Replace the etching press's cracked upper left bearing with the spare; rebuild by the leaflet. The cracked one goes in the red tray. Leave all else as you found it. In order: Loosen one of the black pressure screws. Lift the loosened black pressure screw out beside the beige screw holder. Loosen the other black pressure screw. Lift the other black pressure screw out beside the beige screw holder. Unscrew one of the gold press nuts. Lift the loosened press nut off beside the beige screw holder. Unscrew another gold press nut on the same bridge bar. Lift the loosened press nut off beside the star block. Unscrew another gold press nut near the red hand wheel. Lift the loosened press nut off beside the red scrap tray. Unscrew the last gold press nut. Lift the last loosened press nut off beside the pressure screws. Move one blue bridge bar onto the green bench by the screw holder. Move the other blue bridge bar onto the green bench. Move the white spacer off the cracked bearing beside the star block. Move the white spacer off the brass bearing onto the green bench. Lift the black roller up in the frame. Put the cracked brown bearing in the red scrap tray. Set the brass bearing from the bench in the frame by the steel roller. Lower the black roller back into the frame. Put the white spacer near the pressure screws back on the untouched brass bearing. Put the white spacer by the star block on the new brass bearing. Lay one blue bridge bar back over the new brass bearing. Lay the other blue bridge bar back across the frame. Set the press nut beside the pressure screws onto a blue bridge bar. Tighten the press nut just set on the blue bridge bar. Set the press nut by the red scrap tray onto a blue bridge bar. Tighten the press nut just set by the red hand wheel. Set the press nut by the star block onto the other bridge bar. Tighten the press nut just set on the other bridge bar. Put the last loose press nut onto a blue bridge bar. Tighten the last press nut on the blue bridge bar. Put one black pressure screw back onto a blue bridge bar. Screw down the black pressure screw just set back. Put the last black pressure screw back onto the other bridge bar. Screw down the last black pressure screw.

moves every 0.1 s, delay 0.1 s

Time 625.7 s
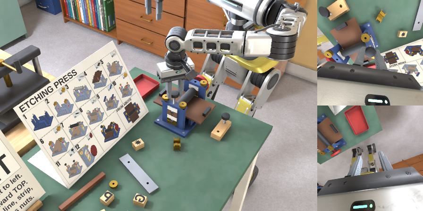C543 R495662552500600500434500575048e475616622 L513693473500600500415500448028e584632459

L501500500500440500500e500491503
L501500500500440500500
L501500500500440500500
L501500500500441500500
L501500500500441500500
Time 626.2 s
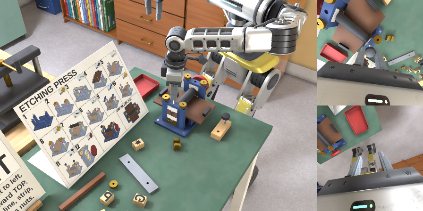C543 R495662552500600500434500575048e475616622 L513693473500600500509500400028e584628461

L501500500501440500500e499490504
L501500500501440500500
L501500501501441500500
L501500501501441500500
L501500501501440500500
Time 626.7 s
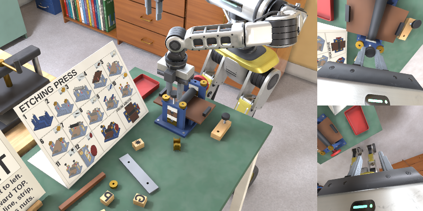C543 R495662552500600500434500575048e475616622 L513693473500600500594500465028e583623463

L501500501501440500500
L500500501500441500500e498488506
L500500501500441500500
L500500501500441500500
L500500501500445500500
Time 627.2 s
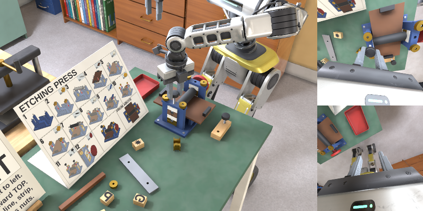C543 R495663552500600500434500575048e475616622 L513693473500600500565500576028e582618466

L500500501500465500500
L500500501500487500500
hold
hold
L500500500500526500510
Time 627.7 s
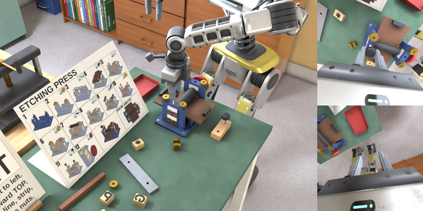C543 R495662552500600500434500575048e475616622 L513693473500600500548500588028e582616467

L500500501500550500509
L500500500500559500500
L500500499500560500500e502509495
L500500499500560500500
L500500500500559500500
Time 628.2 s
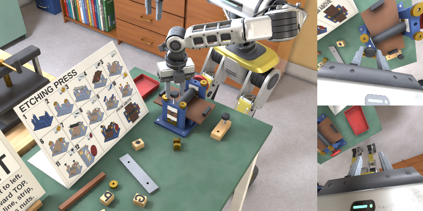C543 R495663552500600500434500575048e475616622 L513693473500600500600500503037e583621464

L499500500500559500500
L500500500500560500500
L500500500500560500500e502508496
L500500500500559500500
L500500500500559500500
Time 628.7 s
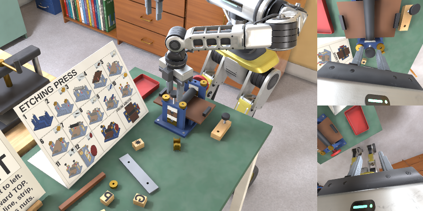C543 R495662552500600500434500575048e475616622 L513693473500600500547500412037e583627461

L500500500500560500500e502507497
L500500500500560500500
L500500500500559500500
L500500499501559500500e501505498
L500501500500560500500
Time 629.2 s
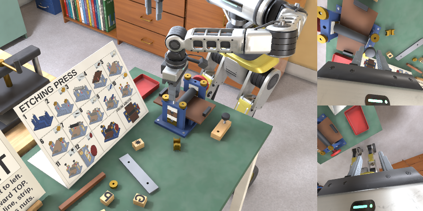C543 R495662552500600500434500575048e475616622 L513693473500600500441500419037e584630460

L500500500500560500500
L500500500500559500500
L500500500500559500500
L500500500500560500500e500503499
L500500500500560500500
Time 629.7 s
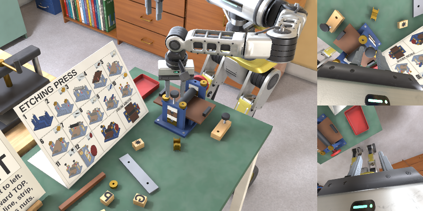C543 R495662552500600500434500575048e475616622 L513693473500600500404500529037e584634459

L500500500500559500500
L500501500500559500500
L500500500500552500463
L500500500500510500500
L500500500500465500500e499493502
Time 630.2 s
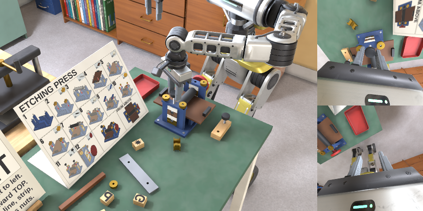C543 R495663552500600500434500575048e475616622 L513693473500600500438500579028e584636458

L500500500500444500500
L500500500500441500500
L500500500500441500500
L500500500500440500500
L500500500500440500500
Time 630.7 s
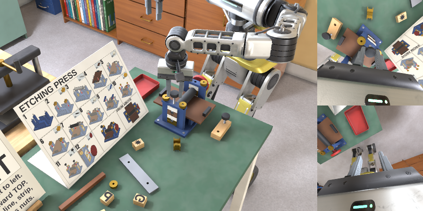C543 R495662552500600500434500575048e475616622 L513693473500600500400500491028e584633459

L500500500500440500500e499493502
L501500500500441500500
L501500500500441500500
L501500500500440500500e499492503
L501500500501440500500
